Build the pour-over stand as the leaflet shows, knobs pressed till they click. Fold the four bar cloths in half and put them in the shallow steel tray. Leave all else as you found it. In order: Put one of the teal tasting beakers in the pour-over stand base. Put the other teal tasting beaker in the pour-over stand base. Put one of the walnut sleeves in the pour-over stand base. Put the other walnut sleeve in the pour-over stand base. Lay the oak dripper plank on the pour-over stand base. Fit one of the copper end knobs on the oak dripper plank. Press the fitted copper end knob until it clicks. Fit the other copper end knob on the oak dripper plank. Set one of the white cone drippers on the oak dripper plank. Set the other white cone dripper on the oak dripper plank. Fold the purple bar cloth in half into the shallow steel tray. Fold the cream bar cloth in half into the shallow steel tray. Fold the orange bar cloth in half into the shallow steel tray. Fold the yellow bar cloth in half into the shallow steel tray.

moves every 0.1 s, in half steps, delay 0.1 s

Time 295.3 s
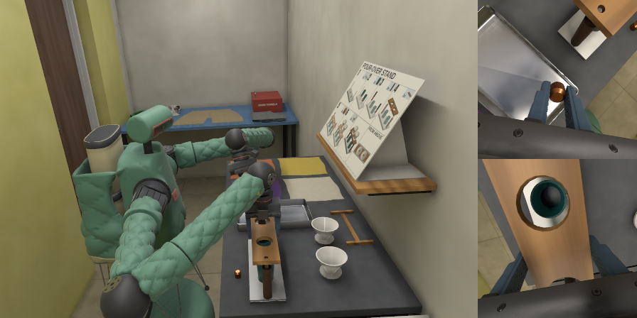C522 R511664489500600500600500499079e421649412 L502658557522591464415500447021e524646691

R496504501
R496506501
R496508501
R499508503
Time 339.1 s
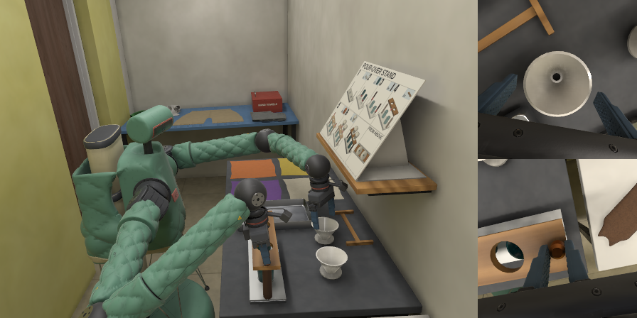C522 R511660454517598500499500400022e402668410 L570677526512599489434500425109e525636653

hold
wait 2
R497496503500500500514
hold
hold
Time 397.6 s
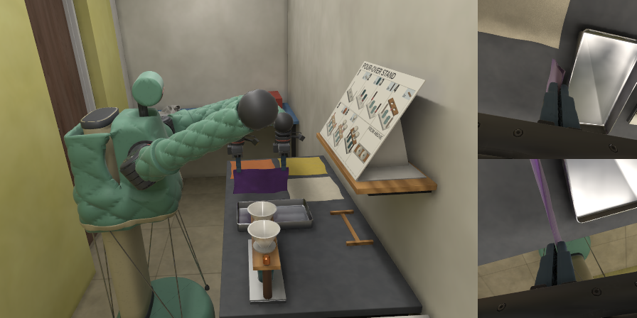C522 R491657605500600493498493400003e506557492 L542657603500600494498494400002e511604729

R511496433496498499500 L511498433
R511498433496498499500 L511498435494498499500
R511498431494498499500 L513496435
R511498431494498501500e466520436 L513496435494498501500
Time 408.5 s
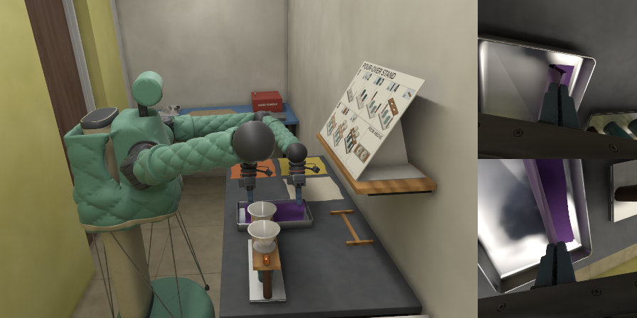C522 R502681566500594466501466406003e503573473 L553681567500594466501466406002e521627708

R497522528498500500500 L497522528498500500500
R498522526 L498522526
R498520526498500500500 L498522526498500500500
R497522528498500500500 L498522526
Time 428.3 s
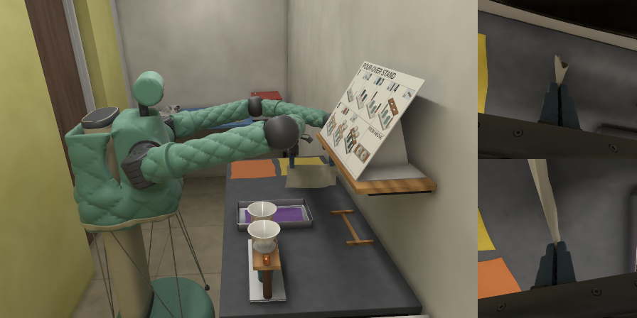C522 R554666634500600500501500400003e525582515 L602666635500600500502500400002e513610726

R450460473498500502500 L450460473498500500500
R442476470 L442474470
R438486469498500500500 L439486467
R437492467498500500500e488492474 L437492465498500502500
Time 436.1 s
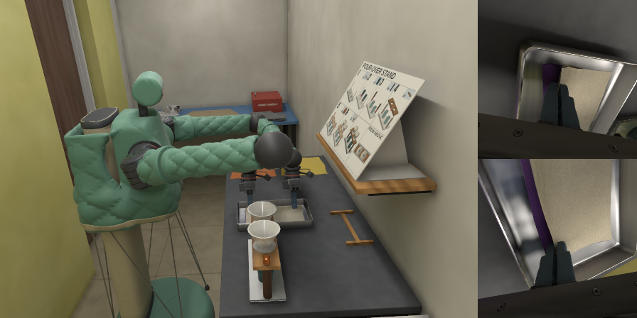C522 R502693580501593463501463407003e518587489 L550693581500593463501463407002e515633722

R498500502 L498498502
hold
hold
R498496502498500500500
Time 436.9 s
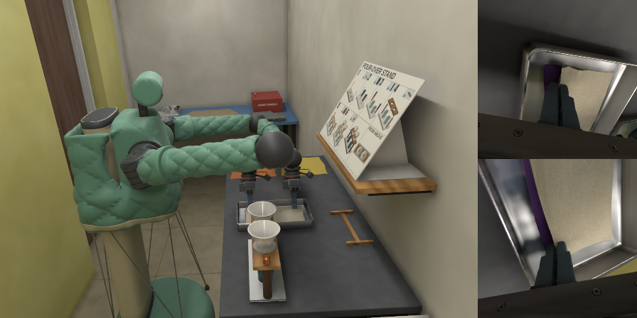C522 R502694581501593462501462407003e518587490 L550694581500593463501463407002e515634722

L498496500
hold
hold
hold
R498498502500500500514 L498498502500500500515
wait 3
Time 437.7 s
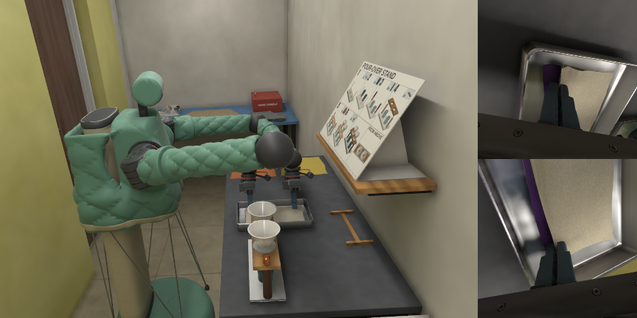C522 R502694581501593462501462407009e518587490 L550694581500593463501463407008e515634722

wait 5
R498498500
R496496497
hold
hold
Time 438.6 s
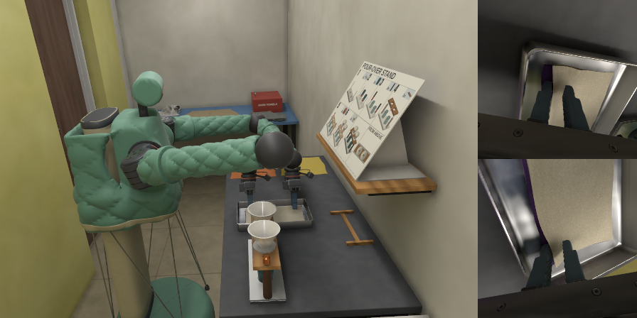C522 R502694580501593462501462407017e518587490 L550694581500593463501463407017e515634722

hold
R499494504 L497492504
R499488506 L497486506
R498476512 L498476512
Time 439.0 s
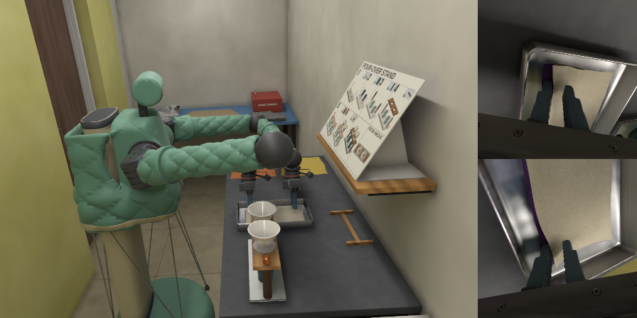C522 R502693581501593462501462407017e518587490 L550693581500593463501463407017e515633722

R497466516 L497466516
R496458522 L496458522
R496456526500500500505e501478516 L496454524500500500505
R497456528506500499500e497482508 L497454528506500499500
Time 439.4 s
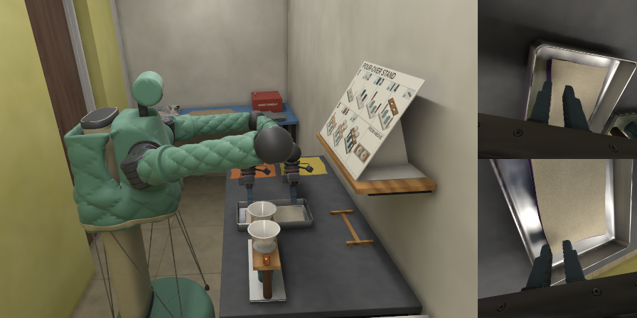C522 R502686584501593463501463407017e518584491 L550687585500593463501463407017e514631725

R497456530512500500510e491488490 L497454530512500500510
R497456532518500501500e489496480 L495458532518500501500
R496458534520500501504 L497458532520500501504
R497462532518500499500 L497462530518500501500
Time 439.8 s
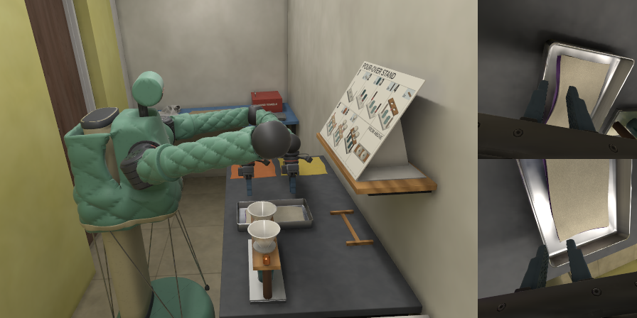C522 R502678590500596471501471404031e516579491 L550678591500596472501472404031e513623727

R495468528516500499500 L497466528516500501500
R497478520512500500500 L496474522512500500500
R498484514508500501500 L498482514508500499500
hold
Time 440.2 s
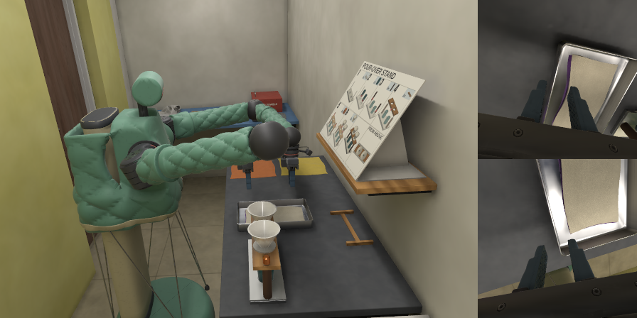C522 R501672595501598482501482402031e514579487 L549672596500598482502482402031e513615727

hold
R498498502
hold
R497496504
R496498510 L496498510
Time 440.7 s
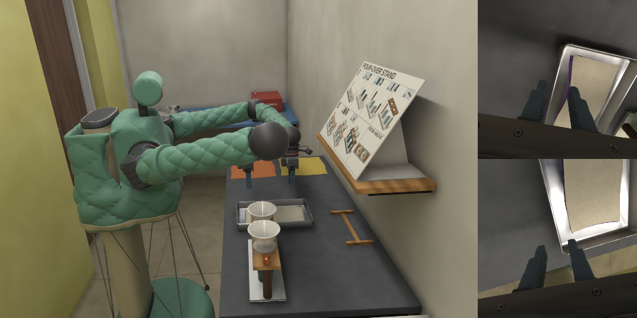C522 R501672596500598482501482402031e514579487 L550672596500598483502483402031e513614727

R494500521502500500503 L494500523502500500503
R491504543 L490502545
R487504565504500499500e530506564 L489504563502500500500e476502545
R484506583e537508581 L488506583504500501500
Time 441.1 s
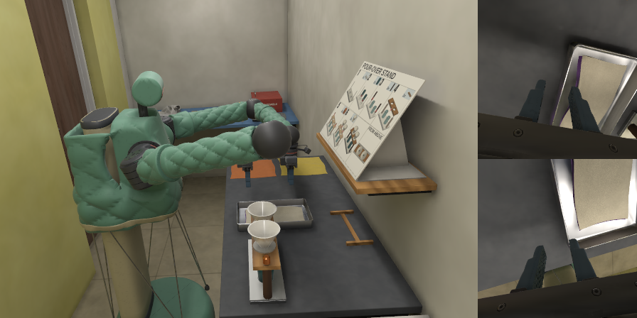C522 R500672602500599483501483401034e516579492 L549673603500599484502484401034e511614731

R483508590504500499500e536510589 L485506591504500499500
R482510594504500501500e535516593 L482508594504500499500
R483508592506500501503e530516590 L485508593506500501503
R483508592506500501500 L485508593506500501500
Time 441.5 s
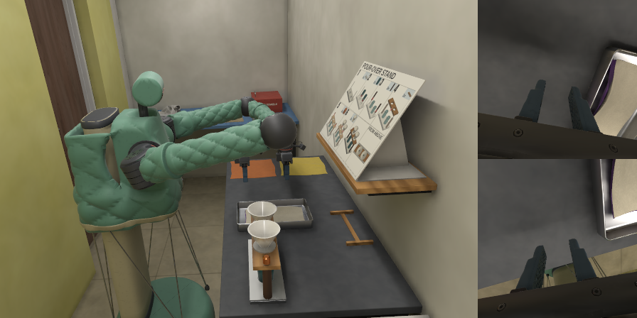C522 R497674620500599486501486401037e523579510 L546675621501599486502486401034e503614745

R483510592506500499500 L485510593506498501500
R483508590506500499500 L485510591
R483508592 L485508593506500501500e445506560
R483508592506500501500 L485508593506500499500e444502556
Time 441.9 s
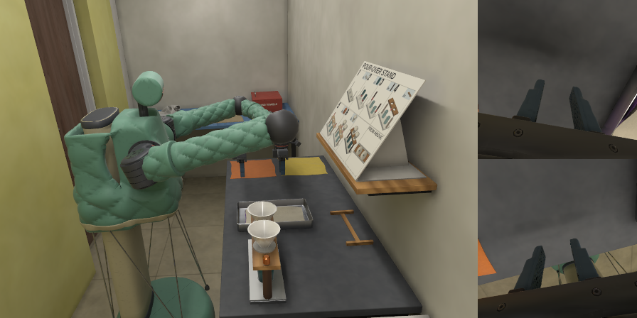C522 R494677640500599490501490401037e528582530 L543677641500599489502489401037e491615759

R483508588506498499503e508518584 L485506589506500499503
R484508586506500499500 L485508589
R483506590506500499504 L487506591506500501500
R483510590506500501500 L485510593
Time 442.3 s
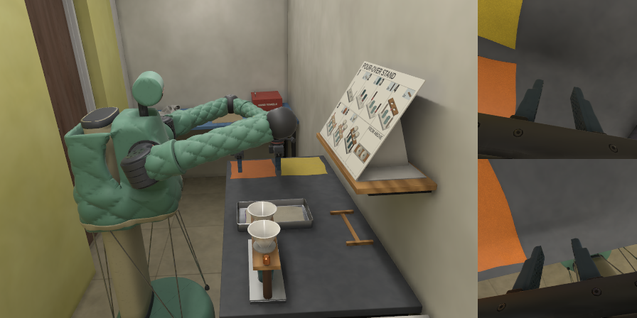C522 R491679659500600493501493400041e530584549 L540679661501600493502493400040e478615771

R483508590506498499500 L485508591506500501500
R483508592506500499500e496524585 L485508593506500499500
R483508592506500499500e492522586 L485506591506500499503
R483508590e490526584 L485506591
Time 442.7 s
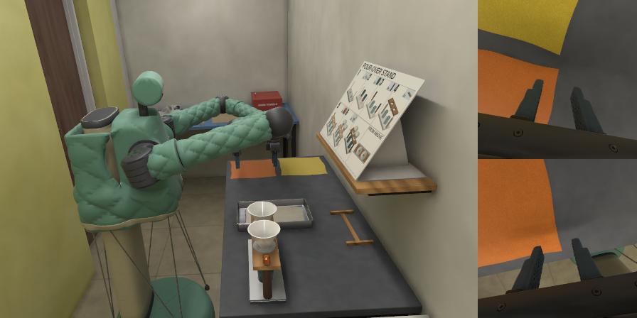C522 R488681679500600496502496400041e529588566 L538682680500600497502497400040e464617781

R483510588506500501503e489532579 L485510589504498501500
R484522585 L486522585506498501500
R487536577504500499500 L487536579
R488548559 L488548559
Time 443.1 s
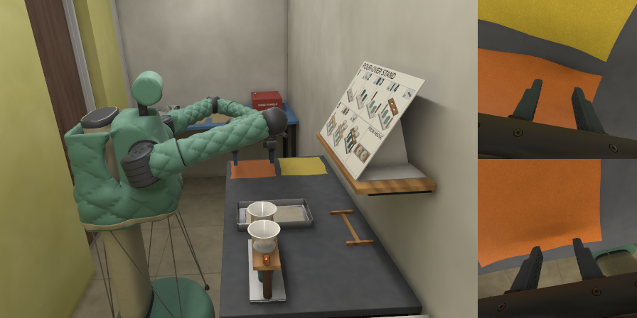C522 R484686698500600499502499400044e527593583 L535686699500600499503499400043e450618789

R491552541 L491552543e474516512
R494540523 L494540523e489510504
R496524513 L498522512
R497508504 L497508504
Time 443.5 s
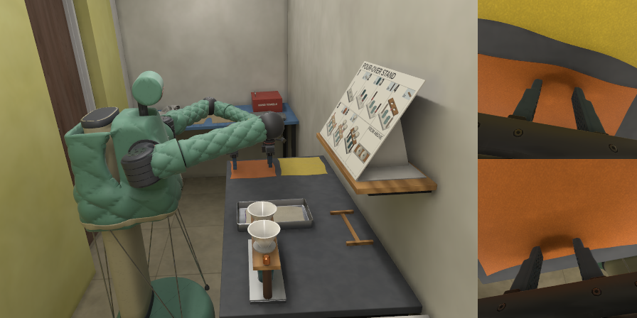C522 R483695706500600499502499400044e524600593 L533696707500600500503500400043e443621792

R498500500
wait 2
R498498498
hold
R499498496 L499496496
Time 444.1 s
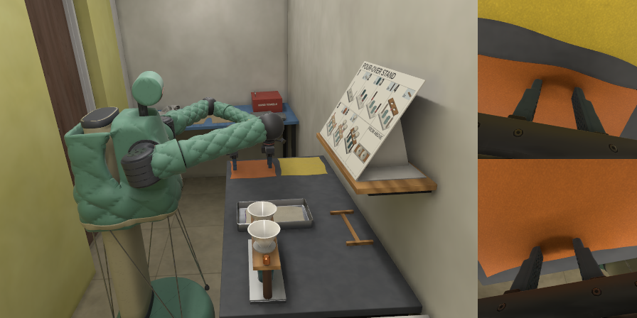C522 R483696707500600499502499400044e524601594 L533697708500600500503500400043e442622793

R499498494 L499494494
hold
hold
hold
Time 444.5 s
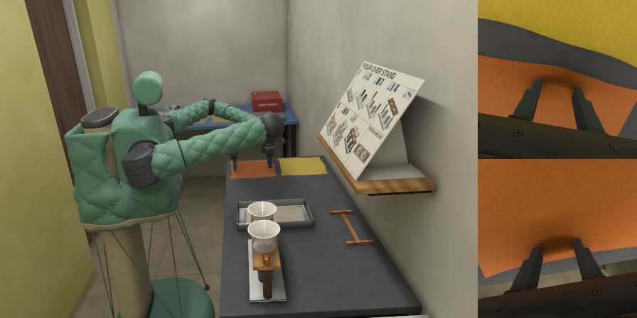C522 R483696706500600500502499400044e524601594 L533696707500600500503500400043e442622792

L498498498
R498498498 L498500498
R498502500 L498502498
R498504500 L498504498
R498506500 L498506498
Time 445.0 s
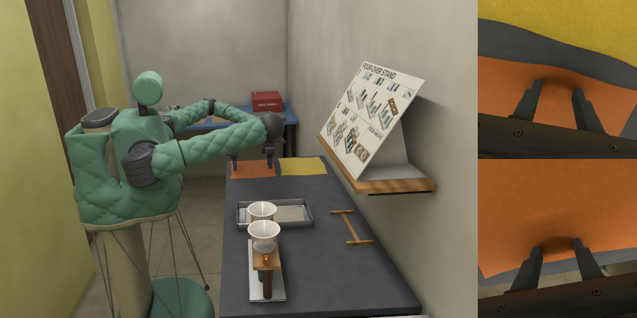C522 R483697706500600499502499400044e524601594 L533697707500600500503500400043e443622792

R498504500 L498506498
R498502500
L498502500
R498502500
R498502500
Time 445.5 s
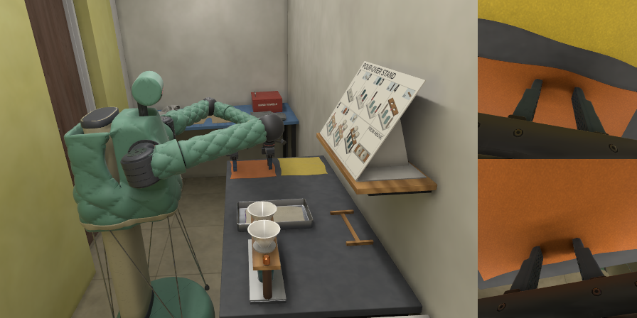C522 R483698706500600500502500400043e524602594 L534698707500600500503500400043e443622792

hold
hold
R498500500500500500495 L498502498500500500496
hold
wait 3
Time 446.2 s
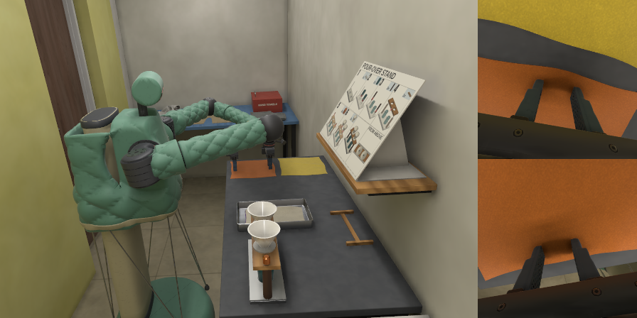C522 R483698707500600500502500400038e524603595 L534698707500600500503500400040e443622792

hold
R498502498500500500496 L498502498500500500494
hold
hold
hold
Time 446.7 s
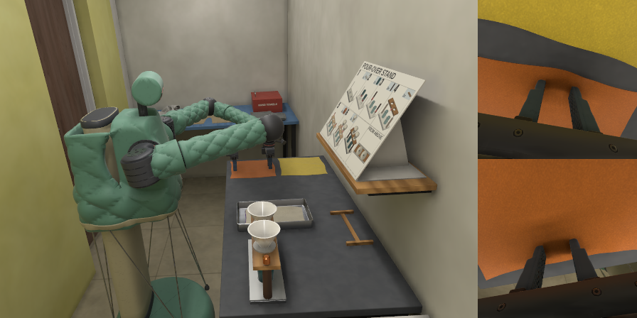C522 R483698707500600500502500400035e524603594 L534698707500600500503500400034e443622792

R498500498500500500494 L498502498500500500496
hold
hold
hold
R499500496500500500496 L498502498500500500494
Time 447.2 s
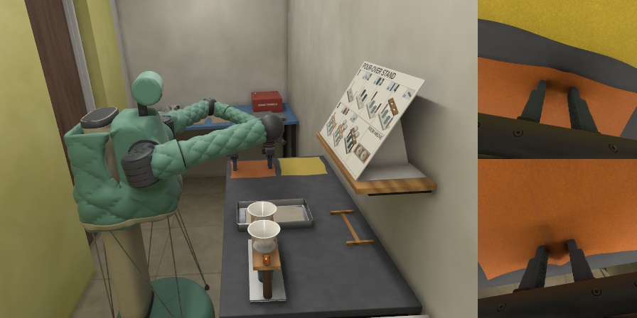C522 R483698707500600500502500400029e524603594 L534698707500600500503500400031e443622792

hold
hold
hold
R498500498500500500495 L498502498500500500495
hold
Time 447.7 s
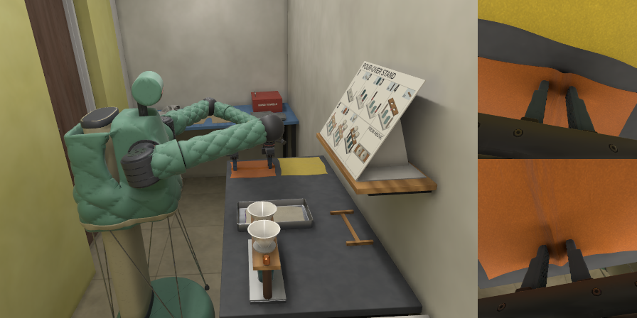C522 R483698707500600500502500400026e525603594 L534698707500600500503500400026e443622792

hold
hold
R498500498500500498495 L496502499500500500495
hold
hold
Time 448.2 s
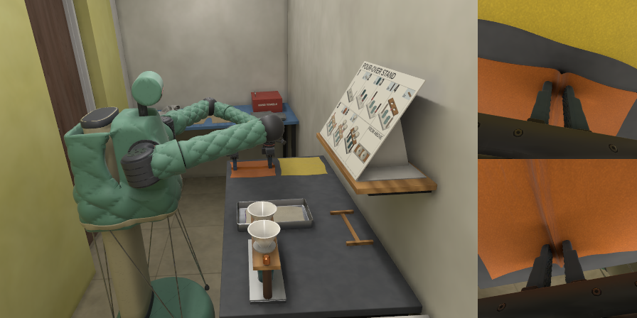C522 R483698707500600500502500400016e525603594 L534698707500600500503500400017e443622792

hold
R498502498500500500495 L498502498500500500495
hold
hold
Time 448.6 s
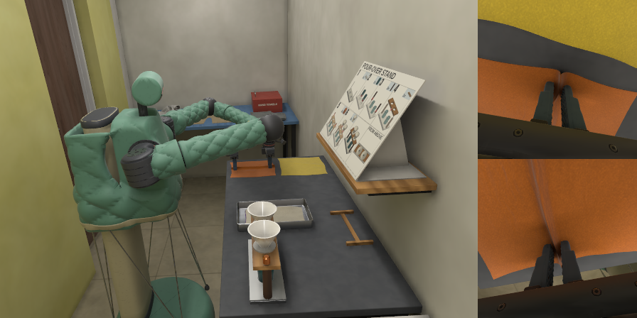C522 R483698707500600500502500400012e525603594 L534698707501600500503500400012e443622792

hold
R498500498500500500494 L496502499502500500494
R498500498500500500494 L496502499502500500494
R498500498500500500495 L498502498500502502495
hold
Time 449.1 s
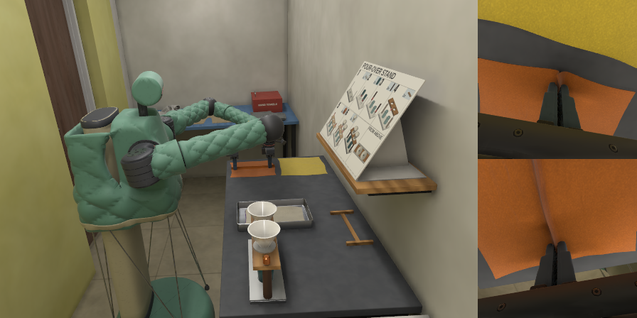C522 R483698706500600500502500400003e525603594 L534698707501600500503500400003e443622792

L496502499500500500500
hold
hold
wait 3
R498492498e497498508 L498494500
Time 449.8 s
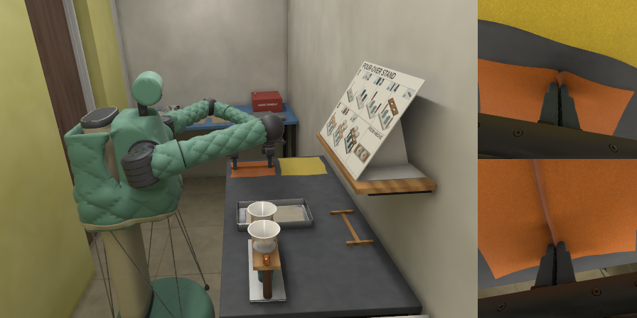C522 R483698706500600500502500400002e525603594 L534698707501600500503500400002e443622792

R498482498 L498482500
R496460497 L496462497
R496442497 L497440495
R498424498 L499424496
